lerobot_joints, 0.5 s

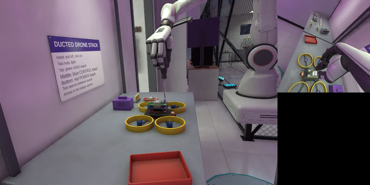R joints 9 -4 115 18 79 -115, 492 68 1141, -1 1 -100, 37 93 0, 46, tips 21 33 176, 34 100 178, 9 100 178, -14 58 86, -31 57 78. Torso joints 562. Base. Camera 383 887 1215, 28 -93 -25, -96 -27 -8
{"j1.pos": 9.3, "j2.pos": -4.4, "j3.pos": 114.7, "j4.pos": 17.6, "j5.pos": 79.2, "j6.pos": -115.1, "grip.pos": 34, "thumb_x.pos": 20.9, "thumb_y.pos": 32.5, "thumb_z.pos": 176.5, "index_x.pos": 34.0, "index_y.pos": 100.0, "index_z.pos": 177.8, "middle_x.pos": 9.0, "middle_y.pos": 100.4, "middle_z.pos": 177.9, "ring_x.pos": -14.0, "ring_y.pos": 58.1, "ring_z.pos": 86.1, "little_x.pos": -31.0, "little_y.pos": 56.8, "little_z.pos": 77.9, "t1.pos": 562.0, "forward.pos": 0.0, "left.pos": 0.0, "turn_left.pos": 0.0}

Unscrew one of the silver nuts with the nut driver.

{"j1.pos": 3.7, "j2.pos": -18.1, "j3.pos": 127.1, "j4.pos": 17.2, "j5.pos": 50.6, "j6.pos": -65.5, "grip.pos": 34, "thumb_x.pos": 21.1, "thumb_y.pos": 32.1, "thumb_z.pos": 176.5, "index_x.pos": 33.9, "index_y.pos": 100.3, "index_z.pos": 177.8, "middle_x.pos": 9.0, "middle_y.pos": 100.6, "middle_z.pos": 177.9, "ring_x.pos": -14.0, "ring_y.pos": 56.9, "ring_z.pos": 92.7, "little_x.pos": -30.0, "little_y.pos": 55.8, "little_z.pos": 83.9, "t1.pos": 562.0, "forward.pos": 0.1, "left.pos": -0.2, "turn_left.pos": 0.0}
